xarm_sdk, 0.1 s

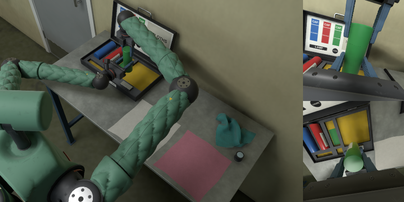R 790 240 257, 0 0 -100, -1 -100 0, 51. L 787 240 192, 100 0 0, 0 -100 0, 51. Base. Camera -34 -569 1317, 49 37 -79, 64 -77 3
right.set_servo_cartesian([790.0, 240.4, 257.5, -179.9, 0.0, -0.5])
right.set_gripper_position(391)
left.set_servo_cartesian([787.2, 240.5, 191.9, 23.9, -89.8, 156.0])
left.set_gripper_position(395)
base.move(0.0, 0.0, 0.0)

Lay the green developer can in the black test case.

right.set_servo_cartesian([790.0, 240.4, 258.0, -180.0, -0.1, -0.5])
right.set_gripper_position(592)
left.set_servo_cartesian([787.0, 240.6, 192.2, 30.3, -89.8, 149.6])
left.set_gripper_position(336)
base.move(0.1, 0.0, 0.0)
